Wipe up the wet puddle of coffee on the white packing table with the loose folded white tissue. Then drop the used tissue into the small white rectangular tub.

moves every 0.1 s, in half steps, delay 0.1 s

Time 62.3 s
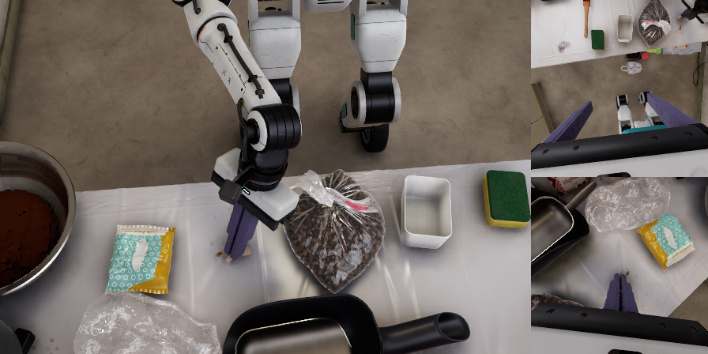C559 R490738354477594474426500568003e477676441 L580652436500600500400500492128e641600477

R502418504501500498500
R507422514507498492500
R511432523512496484500
R518444531517496478500
R519454536518494473500
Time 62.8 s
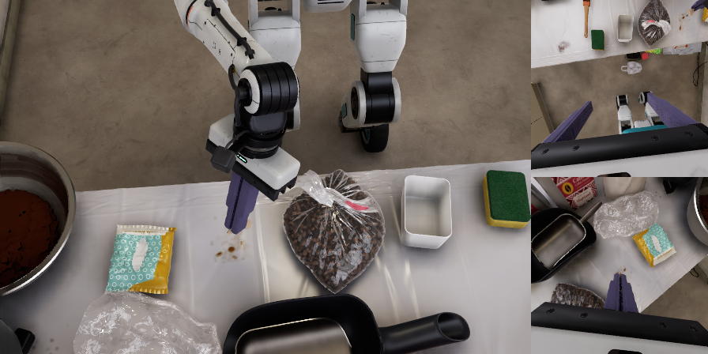C559 R491718357483596478425502566003e473669439 L580652436500600500400500492128e641600477

R518468531517494478500
R513478522512496484500
R509488511
hold
hold
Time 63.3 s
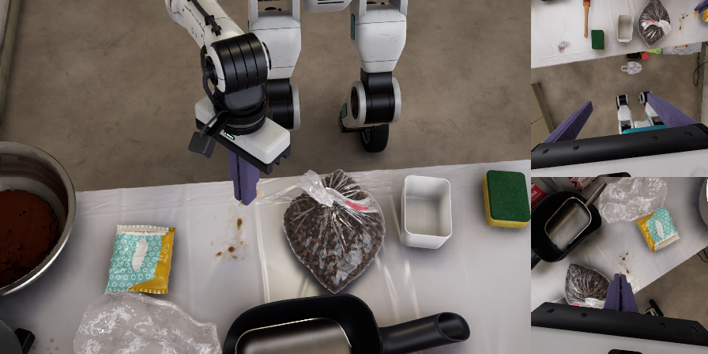C559 R495710364501599489424508564003e471666438 L580652436500600500400500492128e641600477

hold
hold
R496520502498502506500
R492542503492504512500
R486562504487504518500
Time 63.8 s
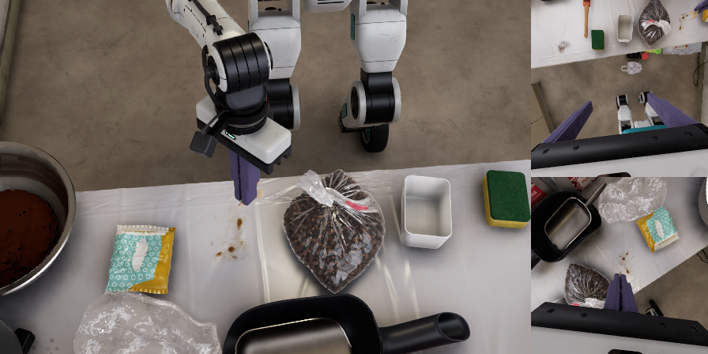C559 R495711364499599488424507565003e471667439 L580652436500600500400500492128e641600477

R483572504485504524500e479552521
R485574505485506524500
R488568505487504521500
R492560503491502513500
R497550503
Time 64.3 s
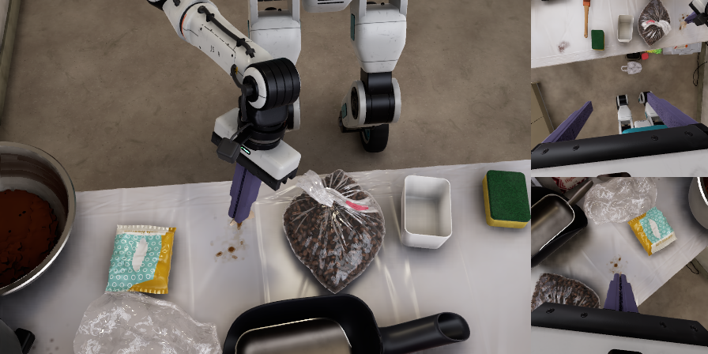C559 R491729365479595476426500567003e467680444 L580652436500600500400500492128e641600477

R500540500
R501532498
R504520498
R507506495
R508500499
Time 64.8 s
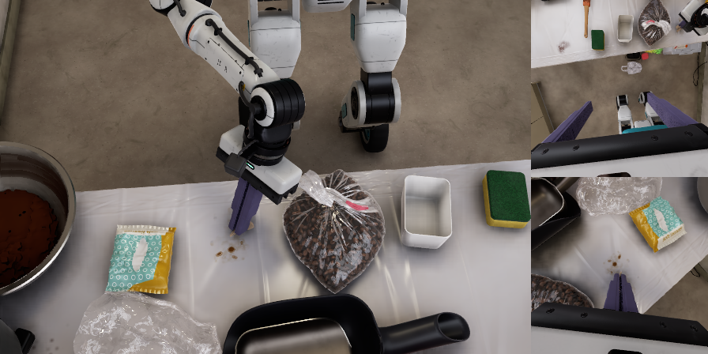C559 R491740365477594475426500568003e468685446 L580652436500600500400500492128e641600477

R508500507
R501500511
R495500512
R491500511
R488500508
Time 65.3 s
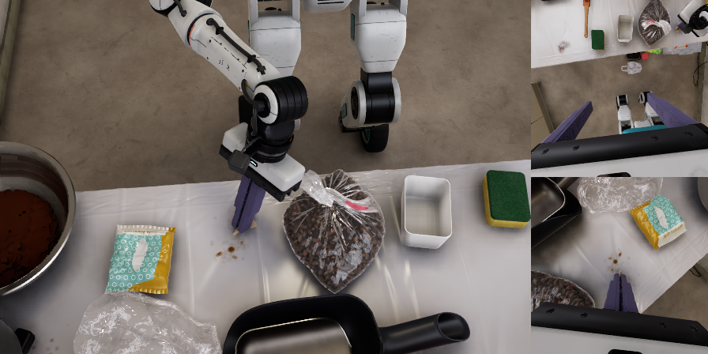C559 R492740367477594475426500567003e467686446 L580652436500600500400500492128e641600477

R486500501
R484500494
R486500488
R492500482
R500500482
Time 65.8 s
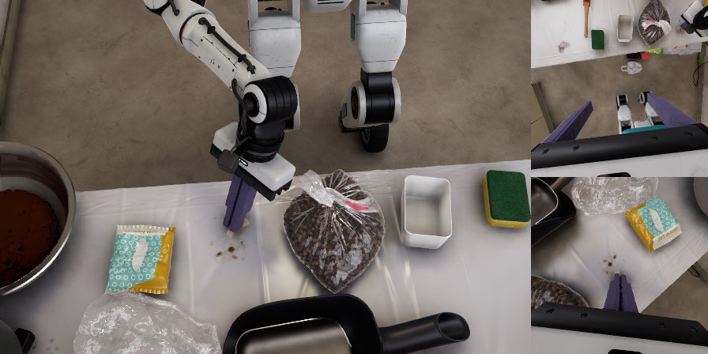C559 R488740366477594475426500568003e465686447 L580652436500600500400500492128e641600477

R507498483
R515498486
R518500492
R521500500
R520500507
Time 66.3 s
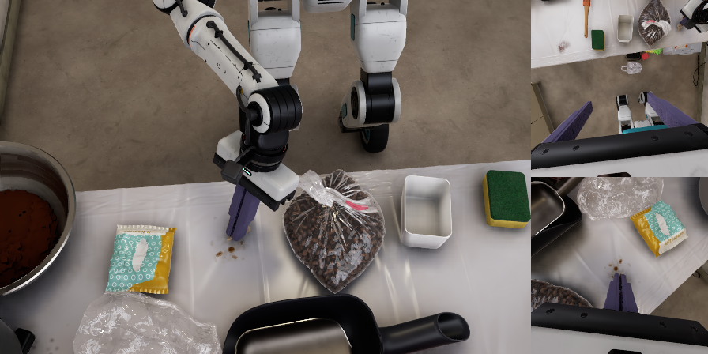C559 R491740362477594475426500568003e470683445 L580652436500600500400500492128e641600477

R514500515
R507500519
R498500520
R491500519
R485500514
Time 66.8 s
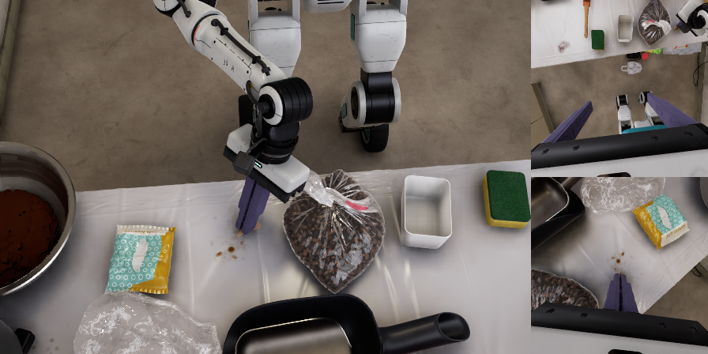C559 R494739366477594474426500567003e469686446 L580652436500600500400500492128e641600477

R482502508
R482502500e484494500
R484500491
R486498485
R495500485
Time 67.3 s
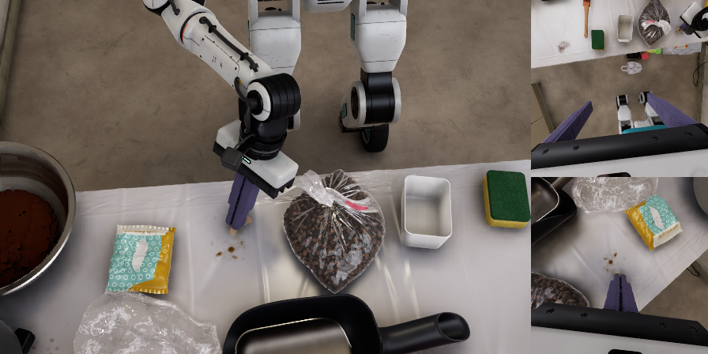C559 R489739367477594475426500568003e465686447 L580652436500600500400500492128e641600477

R503500484
R509500487
R512500492
R513500498
R511500502
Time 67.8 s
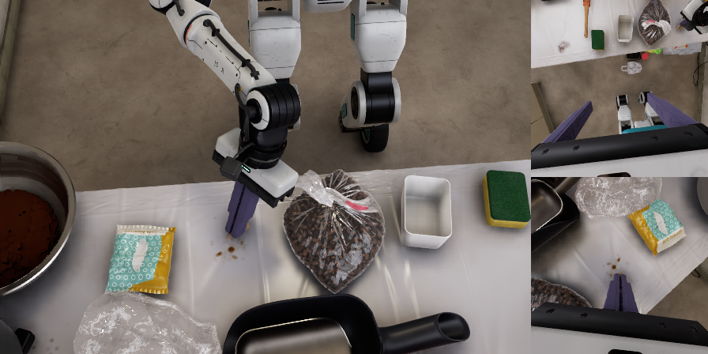C559 R490740364477594475426500567003e468684445 L580652436500600500400500492128e641600477

R507500504
R500500494
R492500479
R488500474
R488500474
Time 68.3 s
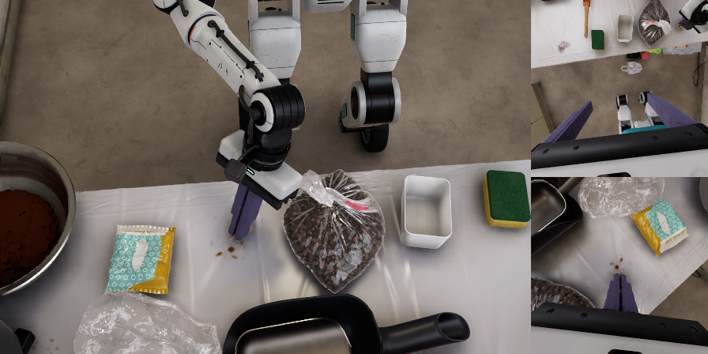C559 R491740362477594475426500567003e470683444 L580652436500600500400500492128e641600477

R492500485
hold
hold
hold
R494500489
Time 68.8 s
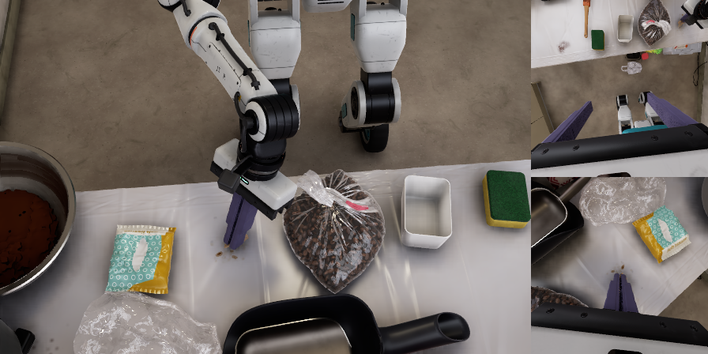C559 R489740359477594475426500567003e472681443 L580652436500600500400500492128e641600477

R489500477
R487500472
R488498474
R493500478
R498500485
